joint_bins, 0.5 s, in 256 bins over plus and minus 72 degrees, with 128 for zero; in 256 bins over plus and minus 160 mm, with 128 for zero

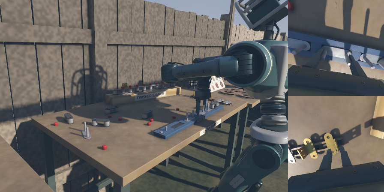R joints 89 48 -100 58 -85 80 -79, 567 -412 78, 0 -1 -100, 100 -1 0, 25. L joints 78 14 -97 113 -104 85 99, 316 -12 43, -1 0 -100, -2 -100 0, 72. Torso joints 421. Base. Camera -195 1091 417, 64 -73 -25, -75 -66 3

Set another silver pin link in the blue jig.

128 128 128 128 128 128 128 57 128 127 128 127 128 128 128 145 128 128 128 128
